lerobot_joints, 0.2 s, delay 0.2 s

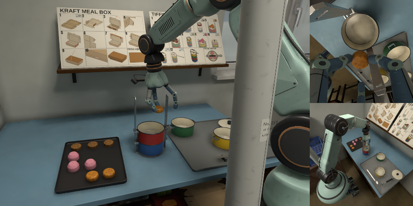R joints -20 26 90 -10 63 86, 475 148 214, -6 -14 -99, 49 -87 9, 62, tips 0 -29 146, 20 12 147, -56 32 147. Torso joints 281. Base. Camera -277 431 545, 88 -31 -37, -32 -95 3
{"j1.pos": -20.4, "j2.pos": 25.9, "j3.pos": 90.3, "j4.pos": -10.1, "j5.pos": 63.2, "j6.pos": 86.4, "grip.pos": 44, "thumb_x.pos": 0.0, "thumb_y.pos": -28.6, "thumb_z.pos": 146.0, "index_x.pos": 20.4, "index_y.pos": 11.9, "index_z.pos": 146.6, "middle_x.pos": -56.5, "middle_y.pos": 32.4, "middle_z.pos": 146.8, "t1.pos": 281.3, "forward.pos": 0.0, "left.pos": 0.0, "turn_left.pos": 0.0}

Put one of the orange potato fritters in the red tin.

{"j1.pos": -20.3, "j2.pos": 32.6, "j3.pos": 93.6, "j4.pos": -11.9, "j5.pos": 53.0, "j6.pos": 89.0, "grip.pos": 33, "thumb_x.pos": 0.0, "thumb_y.pos": -25.6, "thumb_z.pos": 145.4, "index_x.pos": 17.0, "index_y.pos": 6.9, "index_z.pos": 144.8, "middle_x.pos": -56.7, "middle_y.pos": 32.5, "middle_z.pos": 146.8, "t1.pos": 281.3, "forward.pos": -0.1, "left.pos": -0.1, "turn_left.pos": 0.0}
